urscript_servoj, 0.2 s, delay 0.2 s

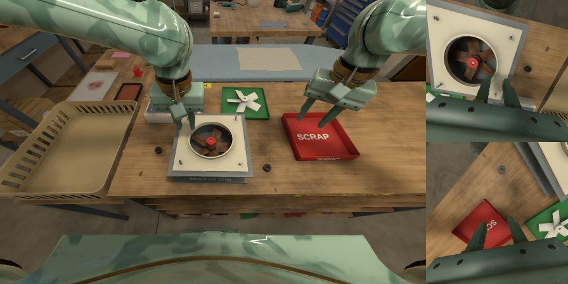R joints 129 59 -114 120 136 -102 117, 424 -270 156, 0 0 -100, 48 88 0, 45. L joints 128 24 -114 114 134 -83 104, 417 76 141, 0 0 -100, 1 100 0, 26. Torso joints 286. Base. Camera 157 0 448, 55 0 -84, 0 -100 0
servoj([2.2534, 1.0286, -1.9846, 2.0915, 2.3727, -1.7877, 2.0494]) # right
rq_move(150) # right
servoj([2.2375, 0.4172, -1.9840, 1.9842, 2.3444, -1.4534, 1.8135]) # left
rq_move(195) # left
set_torso([0.286])
set_base([0.000, 0.000, 0.0000])

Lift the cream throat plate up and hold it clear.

servoj([2.2539, 1.0291, -1.9845, 2.0924, 2.3723, -1.7878, 2.0498]) # right
servoj([2.2344, 0.4125, -1.9854, 2.0070, 2.3343, -1.4377, 1.8327]) # left
